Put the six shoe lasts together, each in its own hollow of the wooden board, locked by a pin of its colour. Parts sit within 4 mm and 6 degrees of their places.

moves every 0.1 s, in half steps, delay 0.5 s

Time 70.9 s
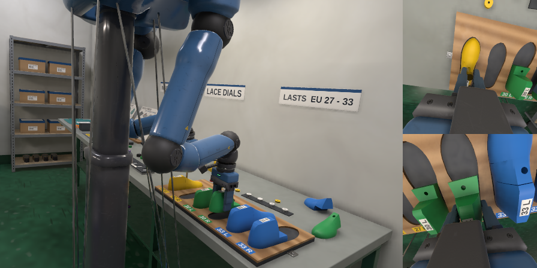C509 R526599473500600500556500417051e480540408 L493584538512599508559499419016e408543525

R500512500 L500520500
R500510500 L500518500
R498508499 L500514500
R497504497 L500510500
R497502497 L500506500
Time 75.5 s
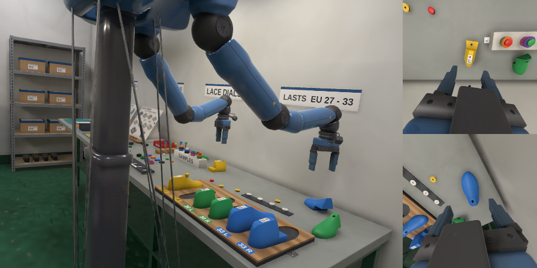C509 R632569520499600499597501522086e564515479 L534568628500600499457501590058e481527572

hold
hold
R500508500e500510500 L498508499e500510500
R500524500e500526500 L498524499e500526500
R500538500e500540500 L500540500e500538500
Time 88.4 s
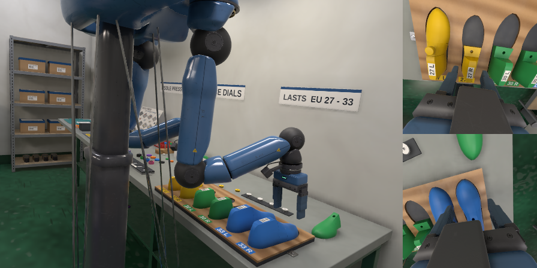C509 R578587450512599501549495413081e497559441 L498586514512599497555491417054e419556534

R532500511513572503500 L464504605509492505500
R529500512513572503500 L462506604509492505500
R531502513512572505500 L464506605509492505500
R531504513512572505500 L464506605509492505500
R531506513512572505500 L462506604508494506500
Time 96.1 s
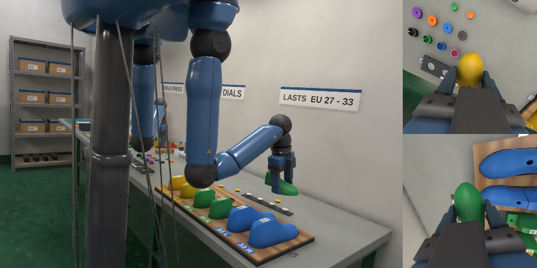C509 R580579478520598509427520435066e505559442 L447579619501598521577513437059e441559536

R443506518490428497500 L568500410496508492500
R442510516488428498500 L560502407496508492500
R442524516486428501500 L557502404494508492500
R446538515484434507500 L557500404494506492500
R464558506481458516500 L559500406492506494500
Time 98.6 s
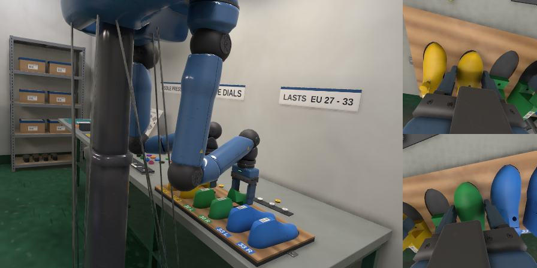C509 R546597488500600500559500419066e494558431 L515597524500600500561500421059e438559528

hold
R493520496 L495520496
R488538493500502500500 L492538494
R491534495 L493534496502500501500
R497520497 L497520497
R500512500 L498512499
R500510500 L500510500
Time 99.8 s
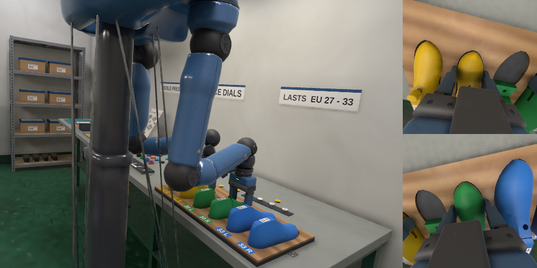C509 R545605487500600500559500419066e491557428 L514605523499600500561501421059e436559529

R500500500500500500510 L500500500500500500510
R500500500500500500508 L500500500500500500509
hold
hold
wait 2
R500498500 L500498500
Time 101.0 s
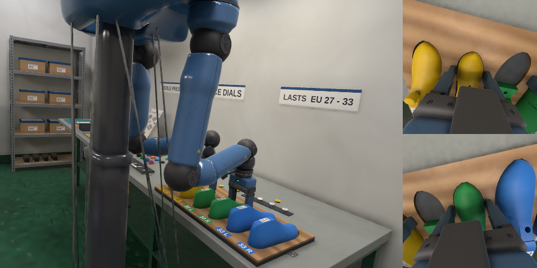C509 R545606487500600500558500419074e491557428 L514606523500600500561500421068e436559529

R503426547521500484500 L468430544504500477500
R501450577517500489500 L449464567505502488500
R498474598510500495460 L435496581506502502500
R498492605504500501460 L436512579505502510500
R499502607500500503460 L443516567504502511500
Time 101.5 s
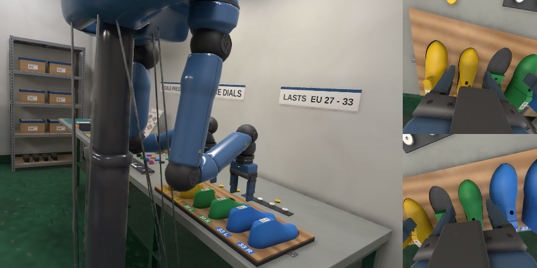C509 R545590488505600505558502419074e492558429 L514589524509600500560494421068e435559529

R499504604497498503460 L460514547
R497504602496498505471 L475508526
R496506601495500503500 L488504511
R496506601492500504500 L496502505
R497504602490500505500
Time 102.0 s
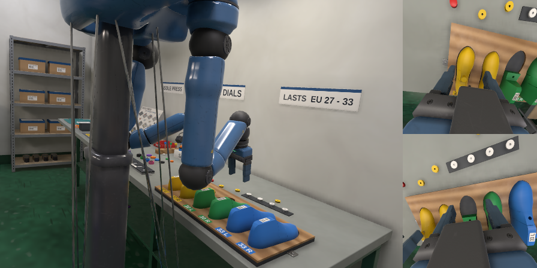C509 R545581511511598516558506419064e501559438 L499584543513599503559495419068e421557525

R499504601489500504500
R499506601
R499506604500500497500
R499504604
R499502604504500498500
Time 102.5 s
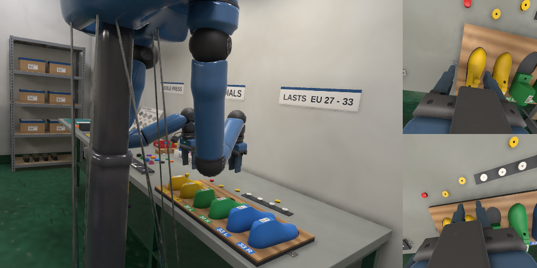C509 R544583540508599509559503419028e512556463 L495586548511599504559497419068e418556521

R499502604505500497500
R499504604
R501504595503500497500
R501500582504500495500
R502500557
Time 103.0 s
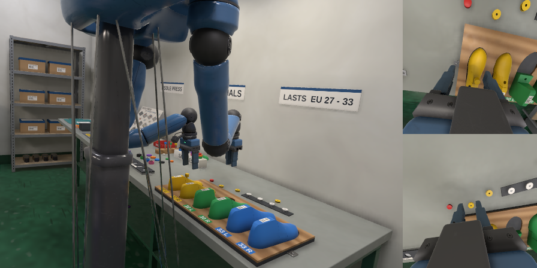C509 R544584568508600505559499419028e517545488 L495586548511599504559497419068e418556521

R501500533
R501500514
hold
hold
hold
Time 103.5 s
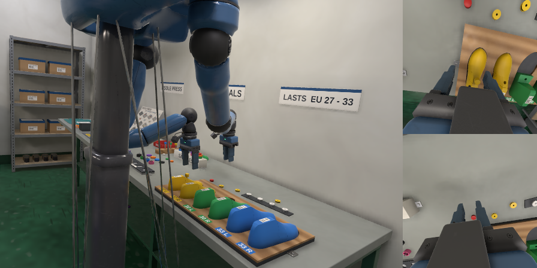C509 R543585594511599507558499419028e519526510 L495586548511599504559497419068e418556521

hold
B500503500
B500507500
B500512500
B500517500
B500522500
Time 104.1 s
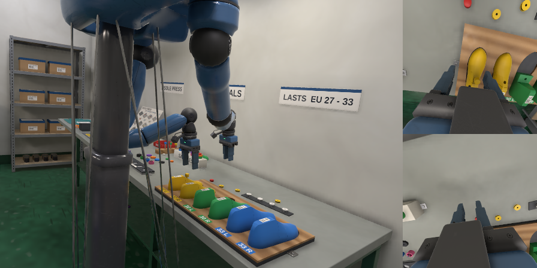C509 R543585596511599508558500419028e520520514 L495586548511599504559497419068e418556521

B500526500
B500530501
B500534501
B500538500
B500542500
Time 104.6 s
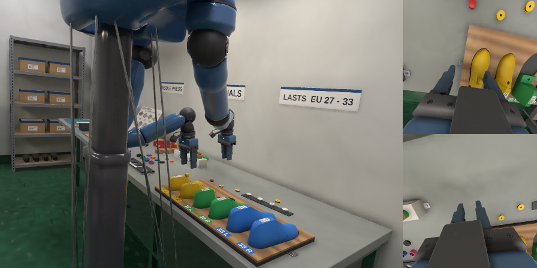C509 R541585600511599508559500419028e517521518 L492586551511599504559497419068e416556525

B500545500
B500548500
B500550500
B500553501
B500555501
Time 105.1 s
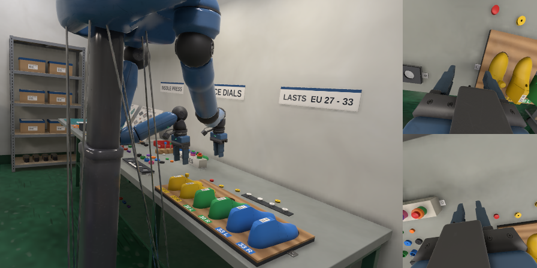C509 R530585614511599508559500419028e507521532 L482586566511599504559497419068e405556539

B500556500
B500556500
B500557500
B500557501
B500558501
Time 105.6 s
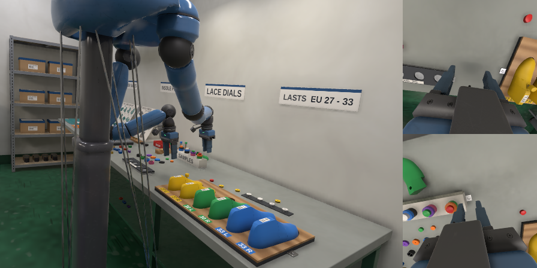C509 R514585636511599508559500419028e491521554 L466586588511599504559497419068e389556560

B500557500
B500556500
B500554501
B500552501
B500549500
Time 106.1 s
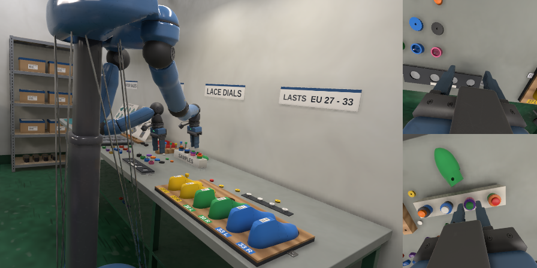C509 R495585662511599508559500419028e472521579 L447586613511599504559497419068e371556585

B500547500
B500544500
B500541500
B500537500
B500534501
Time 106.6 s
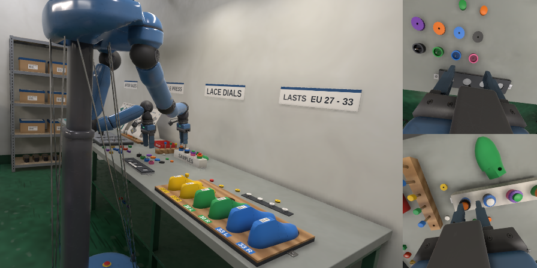C509 R477585687511599508559500419028e454521604 L429586638511599504559497420068e352556610

B500529501
B500524500
B500520500
B500516500
B500511500
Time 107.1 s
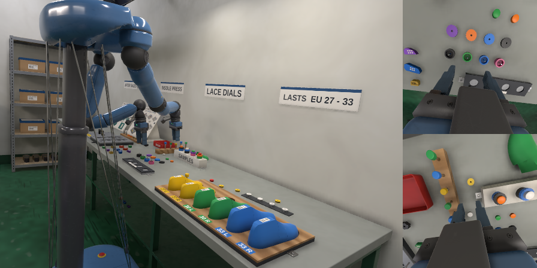C509 R463585706511599508559500419028e440521623 L414586657511599504559496420068e338556629

B500506500
hold
hold
hold
hold
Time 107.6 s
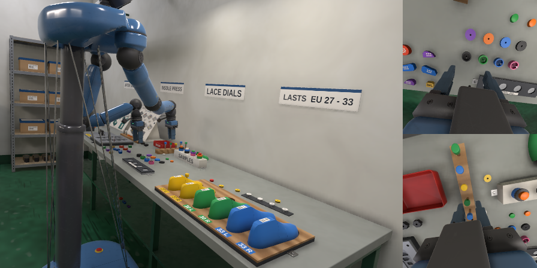C509 R455585716511599508559500419028e432521633 L407586667511599504559497420068e331556639

hold
hold
hold
hold
hold
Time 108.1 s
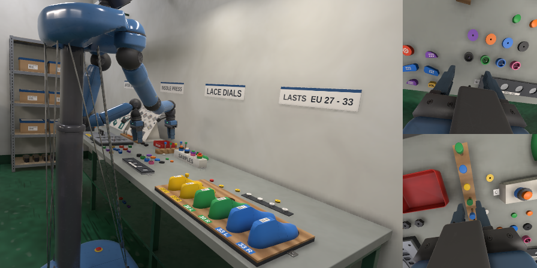C509 R454585717511599508559500419028e431521635 L406586668511599504559497420068e330556641

hold
hold
hold
hold
L501500498
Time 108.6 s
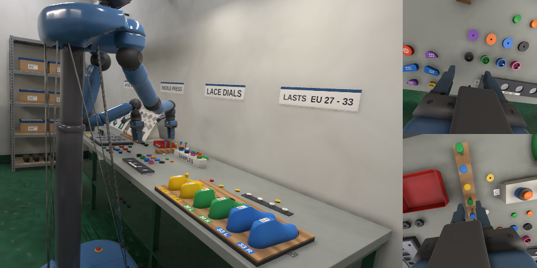C509 R454585717511599508559500419028e431521635 L406586669511599504559497420068e330556641

hold
hold
hold
R505526504
R508550507
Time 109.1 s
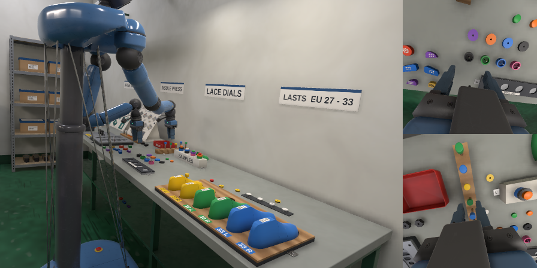C509 R454585717511599508559500419028e431521635 L406586668511599504559497420068e330556641

R506544505
R502526501
R500514500
R500508500
hold
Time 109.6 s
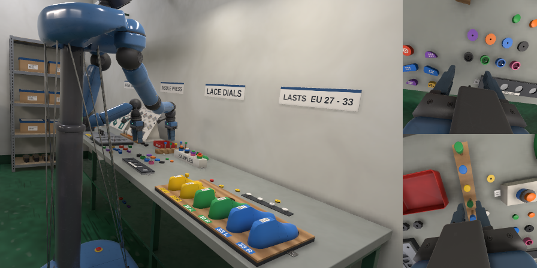C509 R455589718511599508559500419028e431519635 L406586668511599504559497420068e330556641

hold
hold
R500500500500500500472
hold
hold
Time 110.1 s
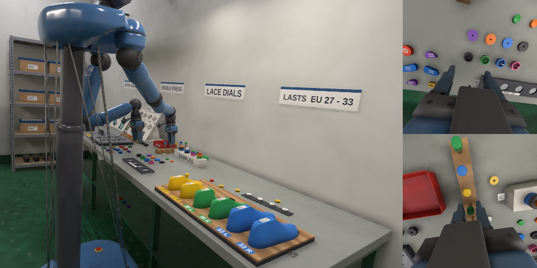C509 R455595718511599508559500419028e432514639 L406586668511599504559497420068e330556641

hold
hold
hold
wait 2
R498494499e500502497 L498494499
R498482499e500488497 L498482499e500482500
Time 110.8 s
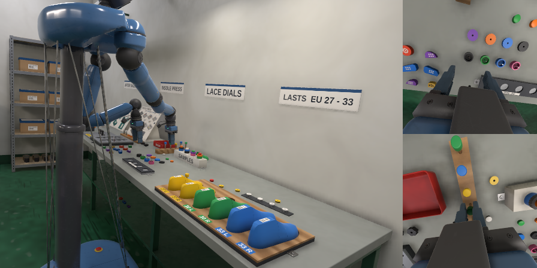C509 R455595718511599508559500419016e432514639 L406586668511599504559497420068e330556641

R498466499e500470497 L500466500e500468500
R500452500e500464497 L500454500e503460500
R501448498e500468494 L500450500e504460501
R500454500e498466496 L500454500e502460501
R500464500e500460500 L500462500e498460499
R500476500e500452506 L498476499e494460498
hold
L500500500
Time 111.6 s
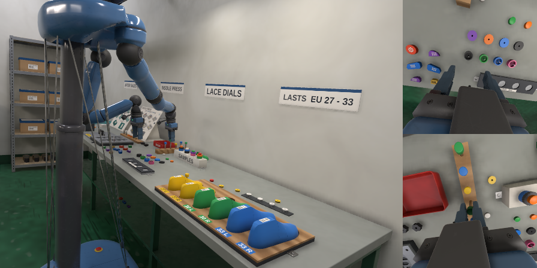C509 R455588718511599508559500419016e432509638 L406579668511599504559497420068e330550641

hold
hold
hold
R498482499
R501462496 L500500500500500500460
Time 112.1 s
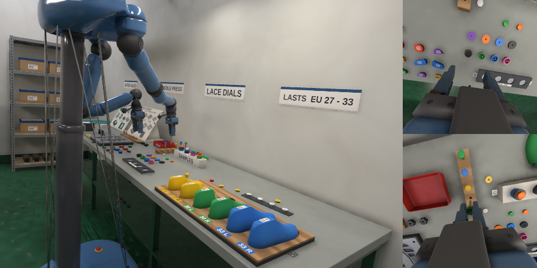C509 R455579718511599508559500419016e432499638 L406571668511599504559497420068e330541641

R506452481
R513448464
R518454445 L504498501
R528468421 L515498513
R535484404 L532502530
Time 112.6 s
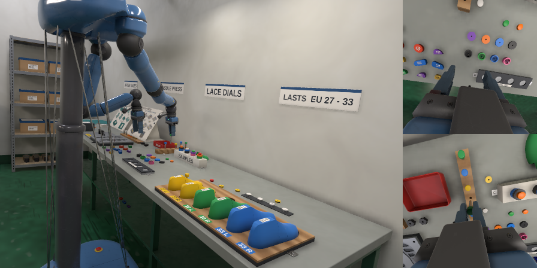C509 R455578718511599508559500419016e432501638 L406571668511599504559497420068e330541641

R537496398 L552508550503500500500
R537502398 L567512563
R537502398 L571516568
R537502398 L571520568
R537502398 L569522567503500500500
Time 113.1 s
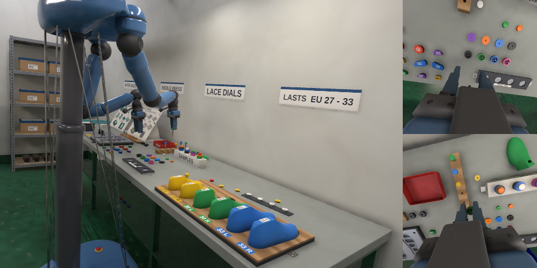C509 R459566707511599509559500419016e432517625 L407571670511599504559497420038e332542641

R536500396 L569524567
R536500396 L568524566
R537502398 L568524566504500498500
R537502398501500498500 L569526567
R537500398503500497500 L571524568
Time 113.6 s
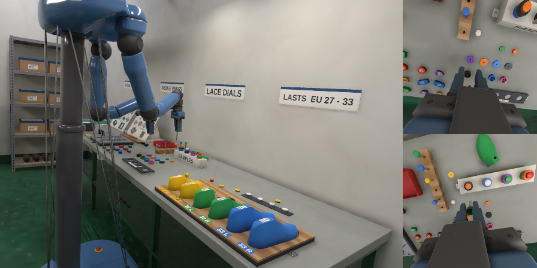C509 R469565679511599509559501419016e433532604 L425575686511599504559497420028e352544649

R536500399501500496500 L572520567
R538500401501500496500 L569516564
R536500399 L560510559504500498500
R537500398500502497500 L549506547
R537500398 L534502531
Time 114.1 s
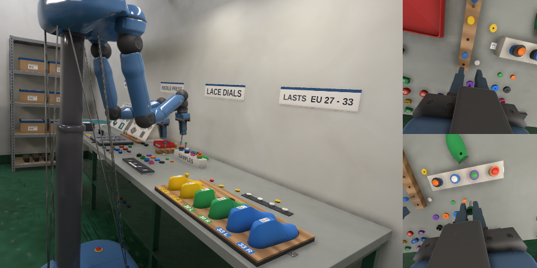C509 R479565651511599510559501419016e431540585 L444582705511599506559499419028e371541660

R535500398498500496500 L520500517
R535500398
R537500398 L500498500
R537500398497500497500
R537500398
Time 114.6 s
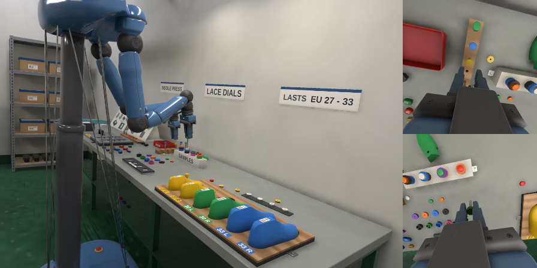C509 R489565623514598511559501419016e426543570 L461586721511599508559500420028e388533673

R537500398497502497500
R537500398497502497500
R537500398496500499500
R537500398496500499500
R537500398496500499500
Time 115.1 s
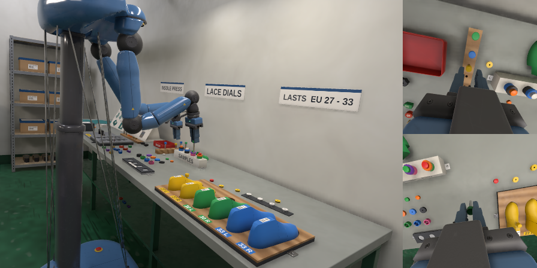C509 R499565595516598511559499420016e422544564 L463586724511599508559500420028e390531675

R537500398
R539500396496502502500
R539500396
R537500398497500503500
R535500398499500504500
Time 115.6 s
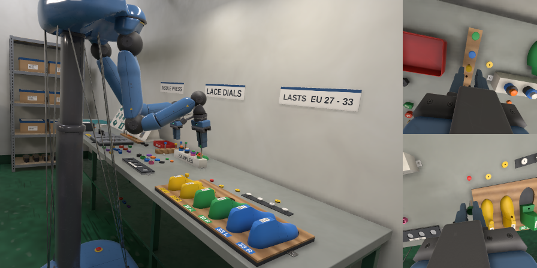C509 R509565567517598509559497419016e427544562 L463586724511599508559500420028e390531675

R536498396500500506500
R536498396500500506500
R535500398500500506500
R536500399
R536498399
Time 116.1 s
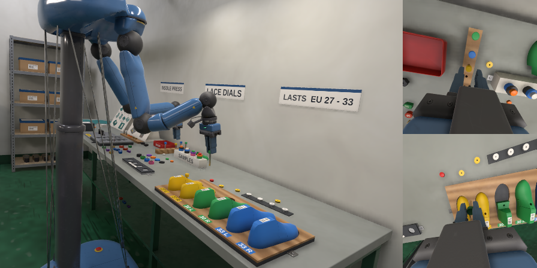C509 R518566540516598507559496419016e439541555 L463586724511599508559500420028e390531675

R537500398
R536504399
R534512405
R528528421
R521536444
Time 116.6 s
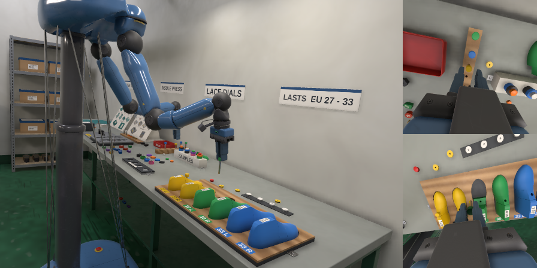C509 R528566512511599509559501419016e454533542 L463586724511599508559500420028e390531675

R511532472
R505522491
hold
hold
hold
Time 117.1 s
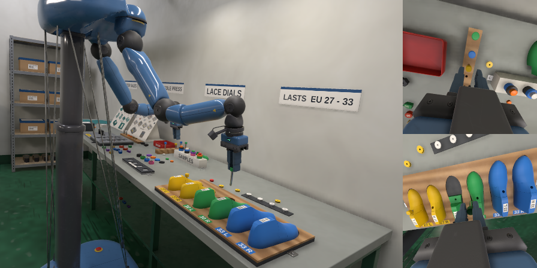C509 R537569486511599509559501419016e465521526 L463586724511599508559500420028e390531675

R500500500
hold
hold
hold
R498512499
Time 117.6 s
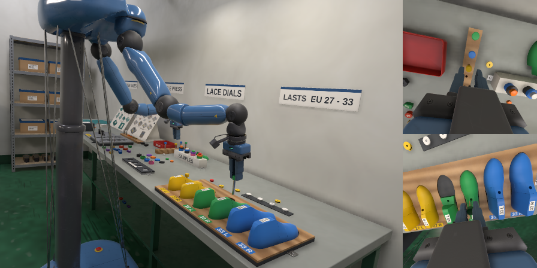C509 R538574482511599508559500419016e467518524 L463586724511599508559500420028e390531675

R498524496
R498522496
R500514497498500499500
R498512499
R499512502
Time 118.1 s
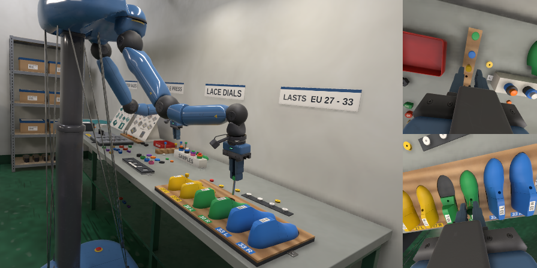C509 R538575482511599508559500419016e467518524 L463586724511599508559500420028e390531675

R499512502
R499510502
R500506500
hold
hold
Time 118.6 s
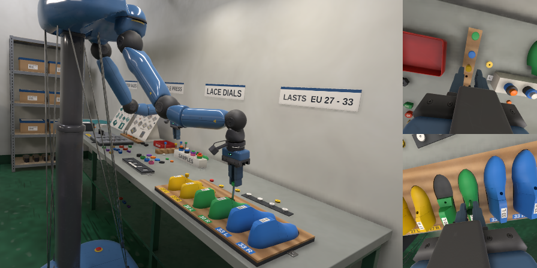C509 R538580481512599508559499419016e467518524 L463586724511599508559500420028e390531675

hold
R500514500
R500528500 L500504500
R499530502 L503528503
R500524500 L503550505500502500500
R500522500 L502544504
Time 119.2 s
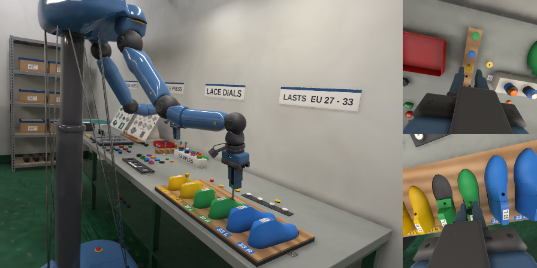C509 R538582482512599508559499419016e467518524 L463586724511599508559500420028e390531675

R500520500 L500526503
R499518502 L500514500
R500512500 L500508500
hold
hold
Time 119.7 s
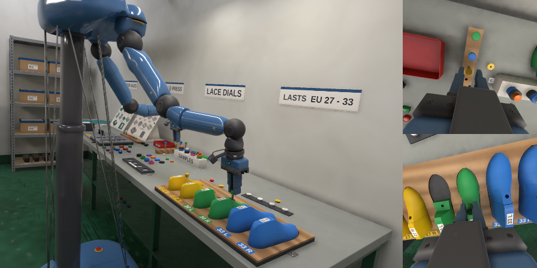C509 R538588482512599508559499419016e467517524 L464592724511599508559500419028e391531675

hold
R498502499499500502512 L500500500500500500472
hold
hold
hold
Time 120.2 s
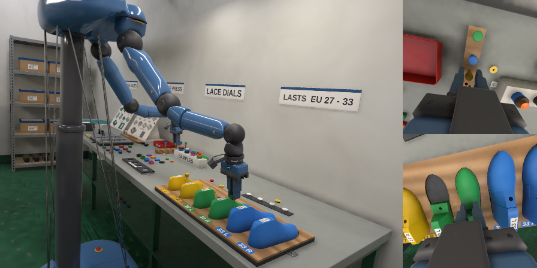C509 R538592482512599508559499419016e468516523 L464596725511599508559500419028e391530675

hold
R500500500
hold
hold
hold
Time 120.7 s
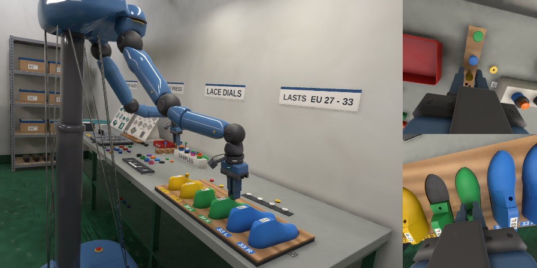C509 R538592482511599507559499419023e468516523 L464596725511599508559500419028e391530675

hold
R500490500 L500494500
R500472500 L500488500
R493458518 L498476499
R481452547 L498464499
